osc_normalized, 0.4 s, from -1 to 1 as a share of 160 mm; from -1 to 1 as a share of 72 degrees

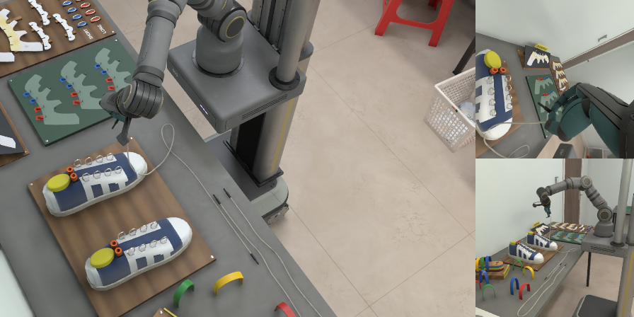R 436 145 1069, -23 -11 -97, 37 -93 2, 0, tips 15 32 90, 16 46 92, 5 38 54. Base. Camera 729 888 2103, -37 -41 -83, -82 56 9

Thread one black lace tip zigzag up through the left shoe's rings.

[-0.310, 0.006, -0.210, 0.017, -0.089, -0.385, 1.00, 0.000, 0.000, 0.000, 0.000, 0.000, 0.000, 0.000, 0.000, 0.000, 0.000, 0.000, 0.000]
